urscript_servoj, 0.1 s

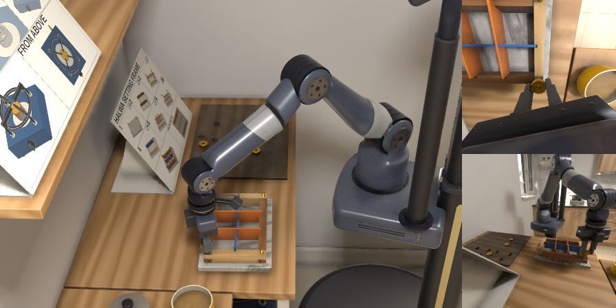R joints -49 53 61 0 66 -165, 433 429 934, 0 0 -100, -56 83 0, 28. Torso joints 521. Base. Camera -83 1519 2138, 29 -74 -61, -94 -34 -4
servoj([-0.8533, 0.9190, 1.0651, 0.0013, 1.1574, -2.8822])
rq_move(191)
set_torso([0.521])
set_base([0.000, 0.000, 0.0000])

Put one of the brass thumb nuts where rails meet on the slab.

servoj([-0.8533, 0.9277, 1.0730, 0.0013, 1.1407, -2.8824])
rq_move(254)
set_base([0.000, 0.000, 0.0001])
